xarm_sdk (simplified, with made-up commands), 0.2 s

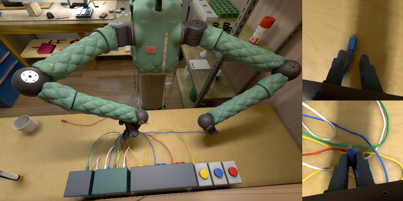R 605 -230 1055, 20 -53 -82, -94 -35 0, 15. L 576 374 1025, -9 57 -82, 99 14 0, 25. Base. Camera 928 -90 1909, -57 4 -82, 5 100 2
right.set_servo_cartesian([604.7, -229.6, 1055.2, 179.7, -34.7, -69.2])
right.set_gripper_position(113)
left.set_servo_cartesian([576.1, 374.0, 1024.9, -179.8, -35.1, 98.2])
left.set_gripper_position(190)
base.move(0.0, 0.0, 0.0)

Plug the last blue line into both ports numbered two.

right.set_servo_cartesian([605.0, -229.6, 1055.0, 179.7, -34.7, -69.2])
right.set_gripper_position(0)
left.set_servo_cartesian([572.9, 389.8, 1002.1, -179.8, -35.2, 99.2])
base.move(0.1, 0.0, 0.0)
